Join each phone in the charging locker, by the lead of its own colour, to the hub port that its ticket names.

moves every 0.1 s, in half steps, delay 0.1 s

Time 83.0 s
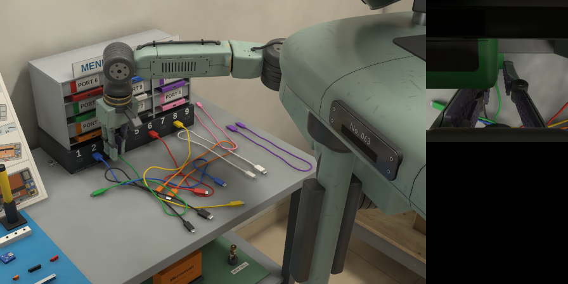C531 R445670525488598514573499568016e542612524

hold
hold
R496502504e504492500
R500500502502500504510
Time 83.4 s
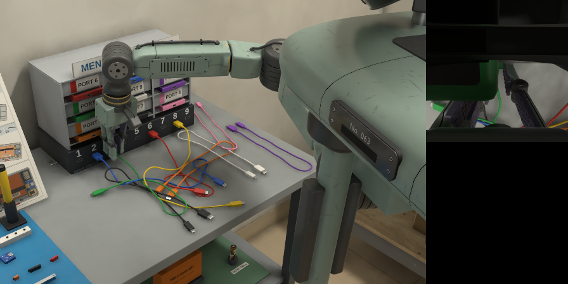C531 R444670525488598514573499568016e542612524

R500500500502500502508
hold
hold
R502498500
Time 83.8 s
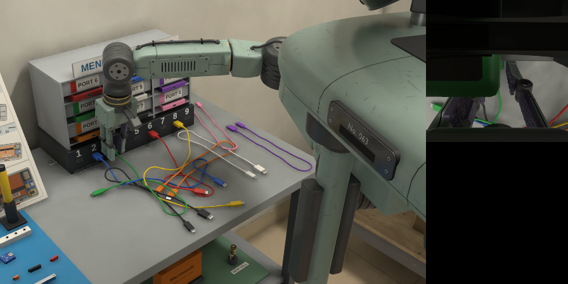C531 R444670525487598515573499568024e542611524

R506488498
R509476489500500500522
R526462472500496500500
R540456455500486500500
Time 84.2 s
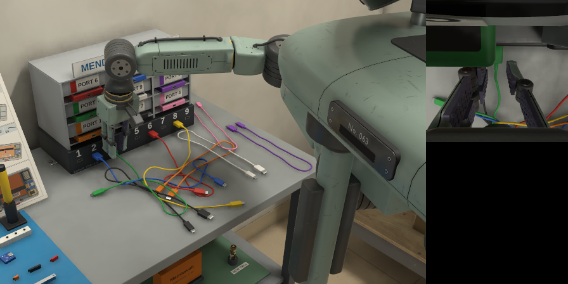C531 R446667523487598515573499569028e543610524

R552460448498460500500e557480507
R552470444498436500500
R548478448498422498500
R544484450500416498500e545516508
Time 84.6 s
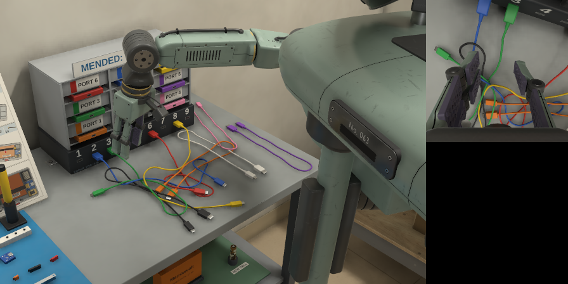C531 R456659512482598510546500589046e554607526

R540488455500412498500e537520507
R537490457498412498500e525524506
R535496457498412498500e519530507
R533498459500414498500e510528505
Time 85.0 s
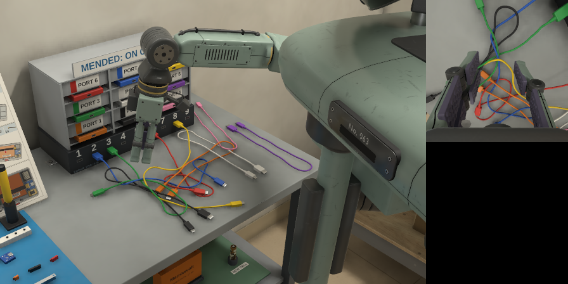C531 R465656502481598497482499598046e562611527

R533500459500416498500e502526504
R533500459500414498500e500526504
R533500459500414498500e492526503
R533500459500412498500e490524503
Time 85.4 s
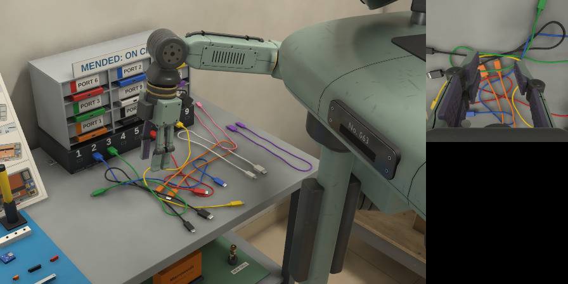C531 R472656493487598487427499568046e564617528

R531500457500414500500e486518501
R532502455500412500500e486514501
R536506455500414498500e490490499
R536510453500418498500e490488499
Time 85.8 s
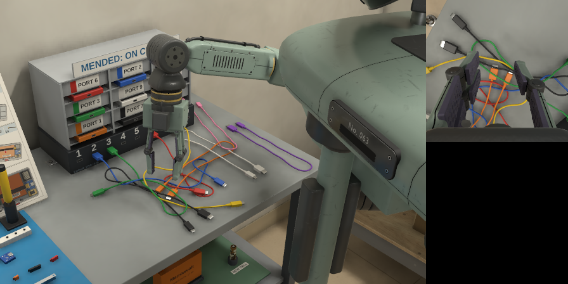C531 R479656484498598483401499511046e561621528

R538518449500416500500e490480497
R538526449500422500500e492488499
R535528457500442500500e490502499
R529528464500462498500
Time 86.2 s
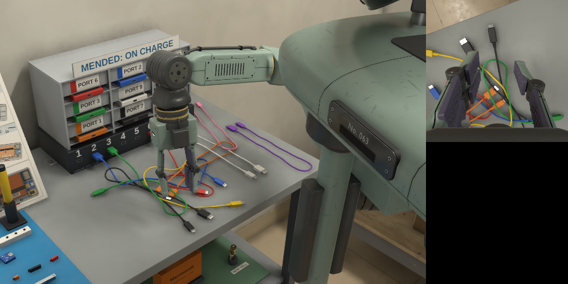C531 R487661473508599485411500454046e559617528

R520520476500482500500
R511512487
R504506494498500500500
R500502498
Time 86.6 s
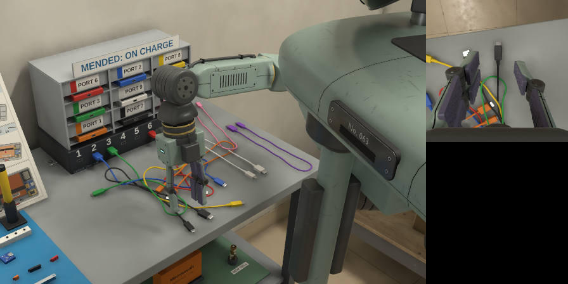C531 R491665469509599486418500443046e558620528

hold
hold
R500512500500500500475
R500526500
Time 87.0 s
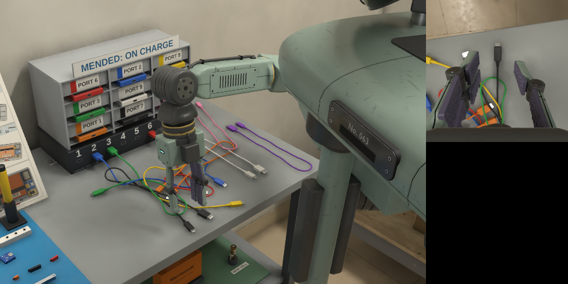C531 R491665469510598486418500443046e558620528

R500544500
R498552500500498500500e502524502
R498542500e500514500
R500526500
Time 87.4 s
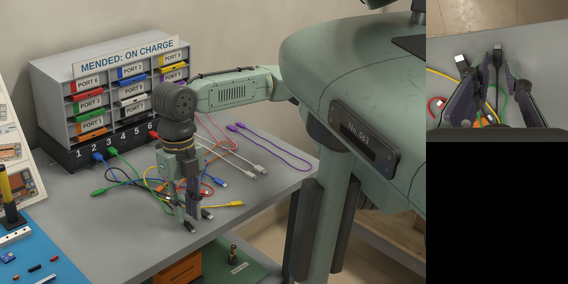C531 R491674469510598485418500442021e559625529

R500512500
hold
R500502500500500500479
hold
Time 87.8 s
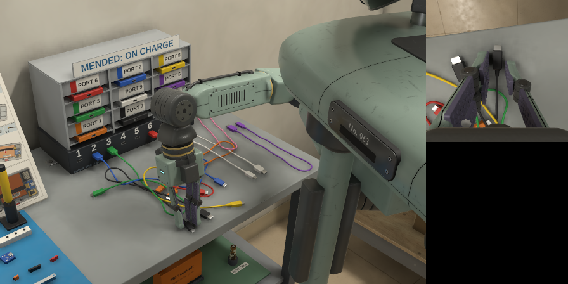C531 R491676469510598486418500442021e559626529

hold
hold
hold
hold
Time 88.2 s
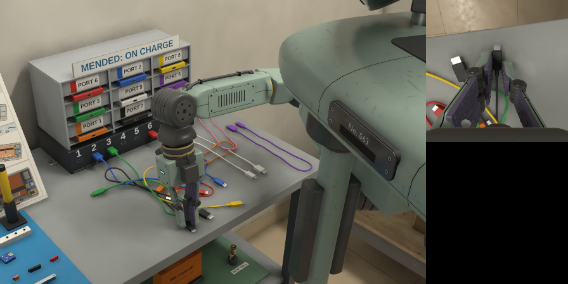C531 R491677469510598486418500442012e559626529

hold
hold
R498488500500502500500
R494474496500506500500
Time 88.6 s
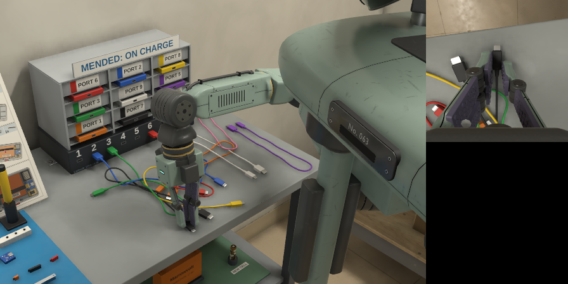C531 R491676469510598486418500442012e559626529

R473474484500520500500
R448482472500536498500
R433498465498550498500e439484489
R427508464496558500500e445488488
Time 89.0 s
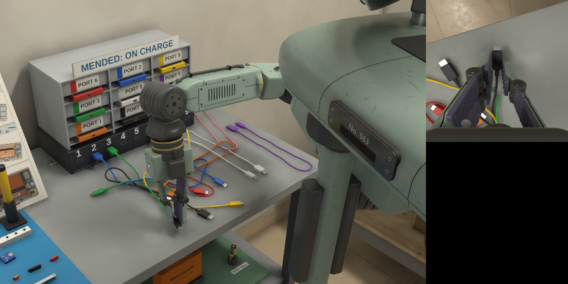C531 R483672465508598484409501459012e553623528

R425508468496562502500e451492488
R422504474498564500500e449490486
R420494480498562500500e451484484
R423488488498558502500e457482483
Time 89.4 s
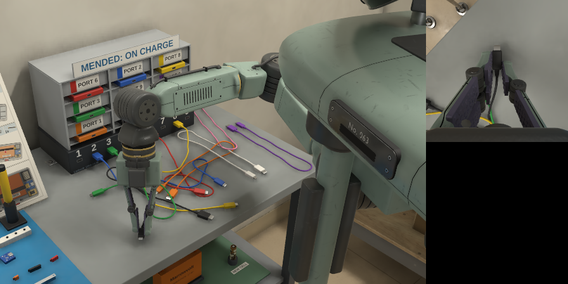C531 R467673458500598480400501504012e540621525

R440502497498544502500e471492488
R454518502498532502500
R476524502498516502500
R494520500
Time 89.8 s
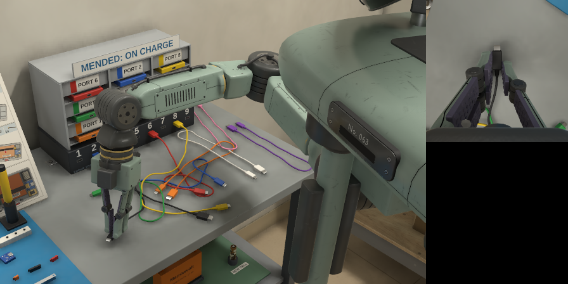C531 R455674458494598479406501533012e533619522

hold
hold
R500500500
hold
R500500500500500500510
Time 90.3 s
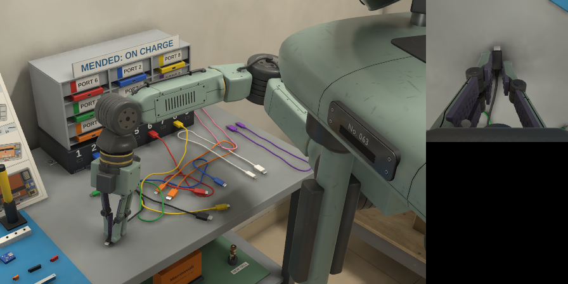C531 R455676457493598479406500534012e533620522

R500500500500500500508
hold
hold
R500498500
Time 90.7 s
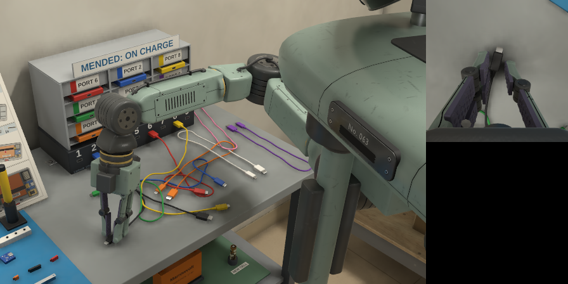C531 R455676458493598479406500534020e533620522

R500488504
R503472508
R509448517500502500500e518474505
R518428529500506500510e531460506
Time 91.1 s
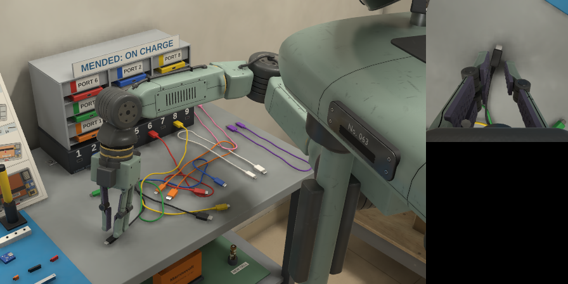C531 R455672459493598479406500534020e533619522

R532420544500518500500
R543426557500528498500
R552442572500536498500
R559460580500540496500e593476512
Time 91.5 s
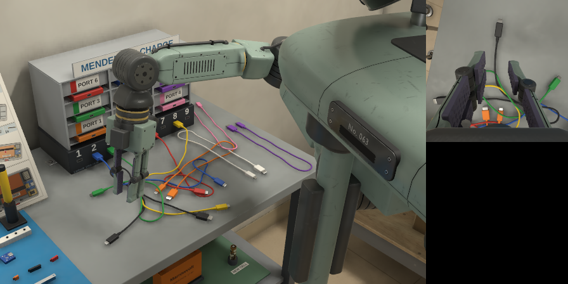C531 R463656469490598481412500548030e544611525

R557478584500544496500e597480508
R557488588500548498500e601490504
R557496590500552498500e598494498
R555498590500554496500e592496495
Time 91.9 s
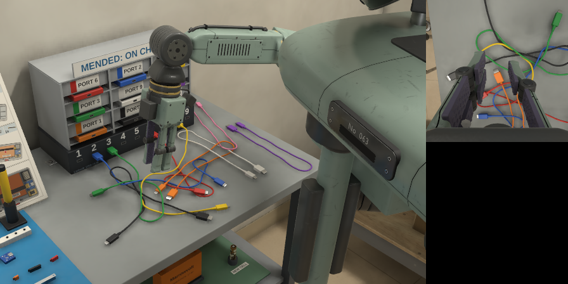C531 R475651488485598485434502575030e566608527

R555500588500556496500e585494489
R553500586500556496500e581492485
R555500590500558498500e577490480
R553500588498558498500e570490478
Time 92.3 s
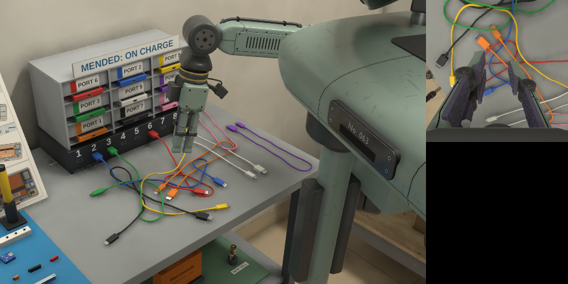C531 R487651507482598491470503595030e585607524

R553500586498558498500e562490477
R553500588498560498500e556490477
R553500586498558498500e548490478
R555500590500558498500e542490478
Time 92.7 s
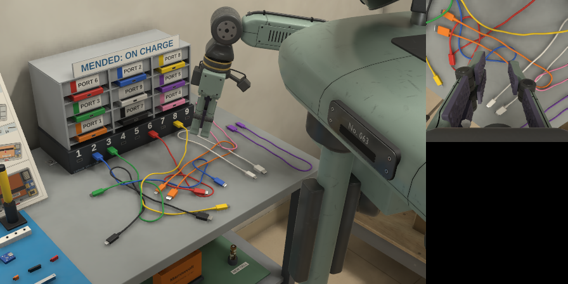C531 R499651526480598497514506599030e599605520

R553502590500558498500e535494481
R548504592498556498500e523492486
R536508599498554500500e507492493
R524514600498550500500e492496503
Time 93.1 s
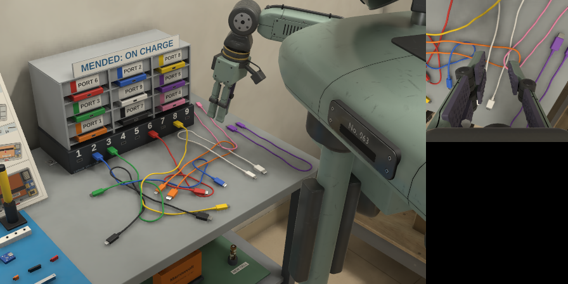C531 R510651545481598504553507584030e606604516

R508520604500548500500e477502512
R492524601500544500500e460506521
R476528598500540500500e442512529
R464530597500534500500e430514530
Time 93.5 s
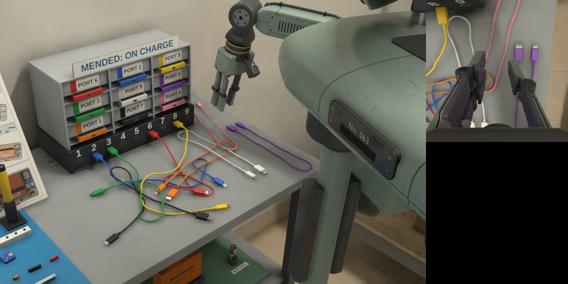C531 R511656567483598508579509560030e602604518

R452530596502524500500e414520533
R443526589502512500500e406524530
R435524586502506500500e392524527
R432522580e385524519
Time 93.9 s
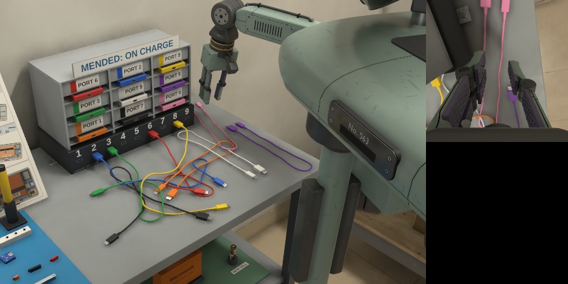C531 R501662588485598510588509547030e584608525

R439518563e400522508
R452512546e416518503
R468508529e442514501
R481504516e468506499
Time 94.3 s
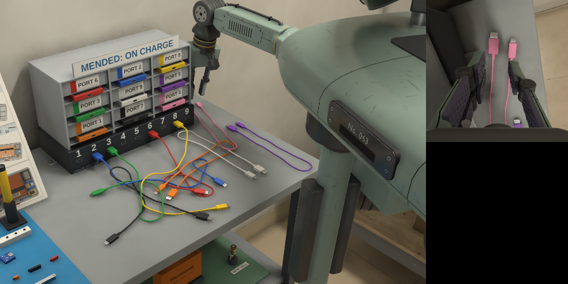C531 R490665601485598511588509546030e562613528

R489502507
hold
hold
hold
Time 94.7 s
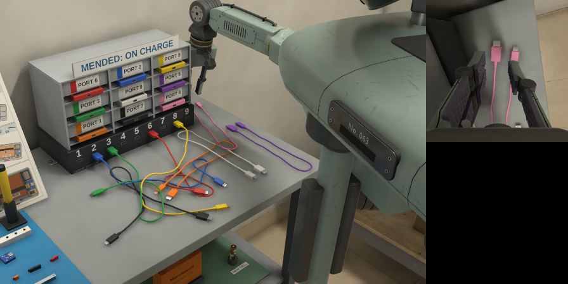C531 R489665602485598511588508547030e557614527

R498512496500498502492
R496524494
R494542495500496500500
R494550495
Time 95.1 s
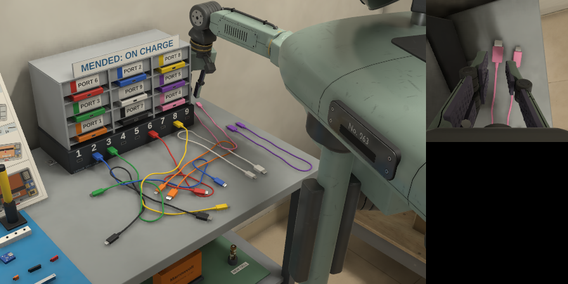C531 R488669601484598511587509548022e558615528

R496540496500496500500
R500524500
R500510500
hold
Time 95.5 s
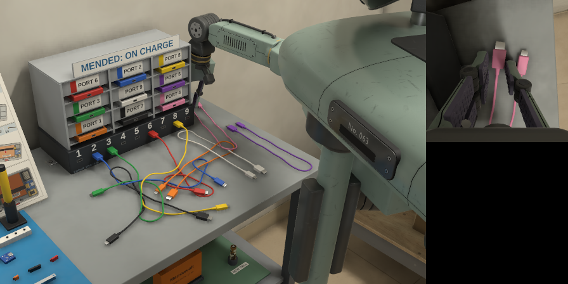C531 R487676601484598511586509550022e559620528

R500502500
R500502500500500500478
hold
hold
hold
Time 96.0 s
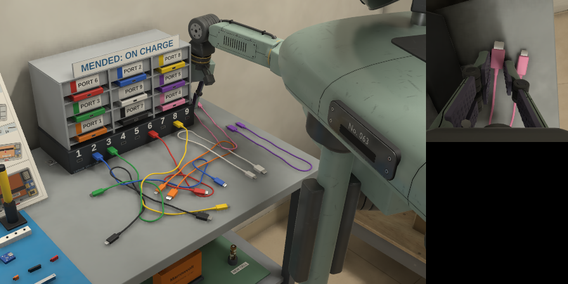C531 R487676601484598511586508550017e559620528

hold
hold
hold
hold
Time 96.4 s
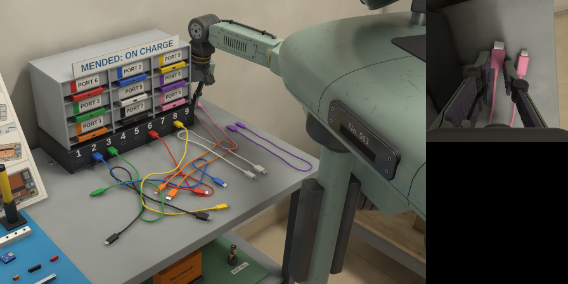C531 R487676601484598511586509550016e559620528

R498500504
R495500508
R491500517
R490500521
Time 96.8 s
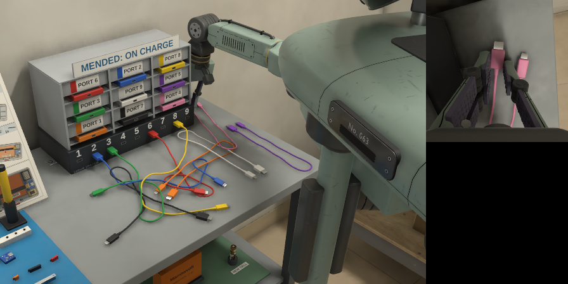C531 R487676602484598511586509550016e557620528

R488500523
R488500521
R489500517
R493500513500500500510
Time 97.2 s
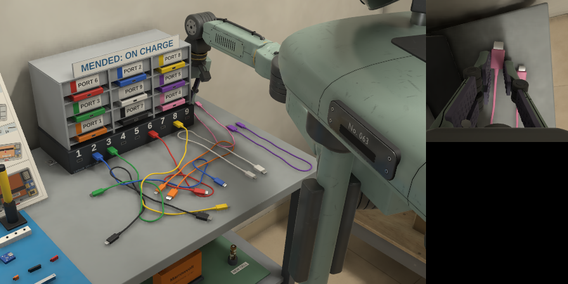C531 R484676606484598511586509550016e548621527

hold
hold
R500500502
hold
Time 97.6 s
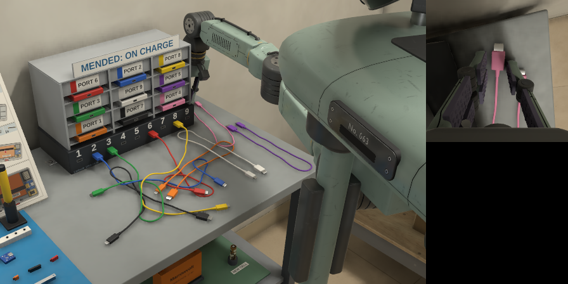C531 R483676608484598510586509550026e543621526

hold
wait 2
R500502498502498500500
R502502496502494500500
R504502494500494500500
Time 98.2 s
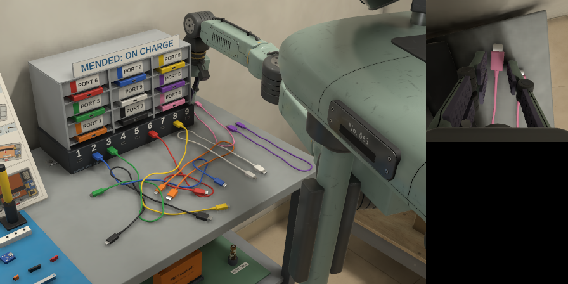C531 R484676608484598511586508550026e544621526

R504502494498494500500
hold
R500504498
hold
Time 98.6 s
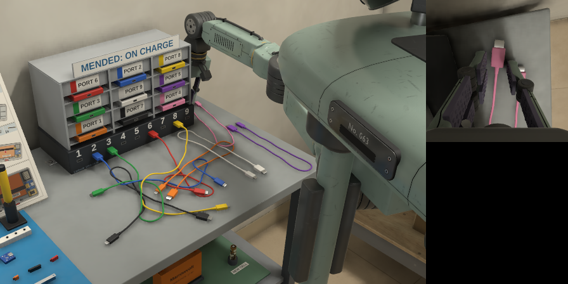C531 R484676607484598510584508554026e546621526

R500504500500500500474
hold
hold
hold
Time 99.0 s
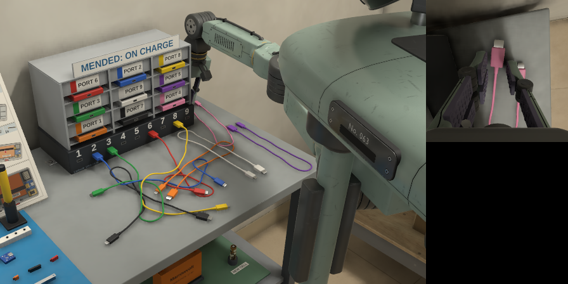C531 R484676607484598511584508554022e546621526

hold
hold
hold
hold
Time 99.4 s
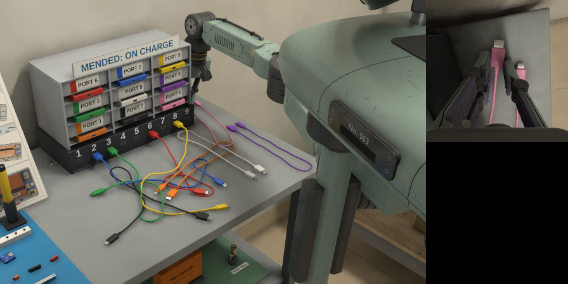C531 R484677607484598510584508554016e546622526

hold
hold
R502490496
R509476489e530478504
R528460472
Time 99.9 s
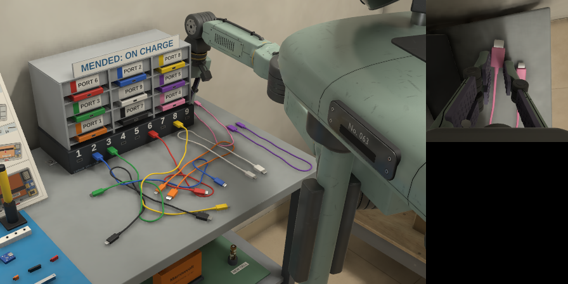C531 R484676606484598510584508554016e547621527

R546450452
R559450437
R564452429498498498500e617460488
R564448427500496498500e605456481
